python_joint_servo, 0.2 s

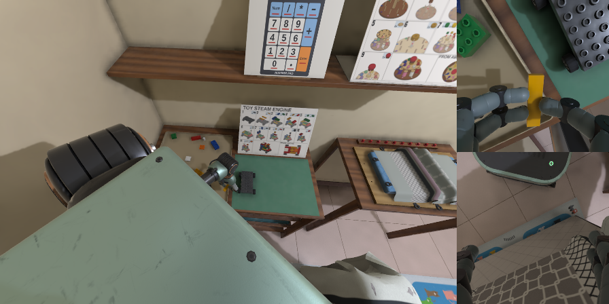R joints -29 11 64 16 -36 -23, 103 -331 697, 0 0 -100, 97 26 0, 126, tips 0 -75 146, 12 74 147, -12 74 147. L joints -11 9 92 9 -81 96, 348 293 866, 0 0 -100, 9 -100 0, 10, tips 0 15 130, 12 -12 130, -12 -12 131. Torso joints 945. Base. Head 44 56. Camera 102 49 1695, 40 39 -83, 69 -72 0
right.servo_j([-0.503, 0.191, 1.114, 0.282, -0.620, -0.398])
right.gripper.move(0.126)
right.move_thumb(0.000, -0.075, 0.146)
right.move_index(0.012, 0.074, 0.147)
right.move_middle(-0.012, 0.074, 0.147)
left.servo_j([-0.187, 0.165, 1.605, 0.165, -1.417, 1.671])
left.gripper.move(0.010)
left.move_thumb(0.000, 0.015, 0.130)
left.move_index(0.012, -0.012, 0.130)
left.move_middle(-0.012, -0.012, 0.131)
torso.move(0.945)
base.move(0.000, 0.000, 0.000)
head.move(0.766, 0.975)

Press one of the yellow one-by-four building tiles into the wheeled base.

left.servo_j([-0.132, 0.130, 1.563, 0.131, -1.432, 1.220])
left.gripper.move(0.000)
left.move_thumb(0.000, 0.007, 0.125)
left.move_index(0.012, -0.007, 0.128)
left.move_middle(-0.012, -0.005, 0.127)
base.move(0.000, 0.000, -0.001)
head.move(0.764, 0.975)
